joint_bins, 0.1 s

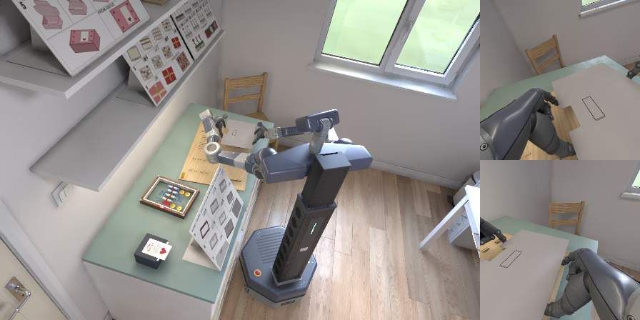R joints 8 86 -99 90 37 -70 131, 554 93 66, 23 49 -84, 91 -41 1, 58, tips 13 -2 124, 14 97 125, 6 43 73, -10 40 65, -22 39 59. L joints 43 81 -78 44 110 -66 -24, 653 277 67, -15 -34 -93, -91 41 -1, 57, tips 14 2 124, 15 -96 125, 7 -44 72, -10 -40 65, -21 -40 58. Torso joints 471. Base. Camera -904 721 1422, 66 -25 -70, -26 -96 9

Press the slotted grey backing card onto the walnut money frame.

133 132 131 130 134 131 120 149 128 128 128 128 128 128 128 128 128 128 128 128 128 128 128 129 132 127 133 128 129 135 149 128 128 128 128 128 128 128 128 128 128 128 128 128 128 129 127 128 128 128
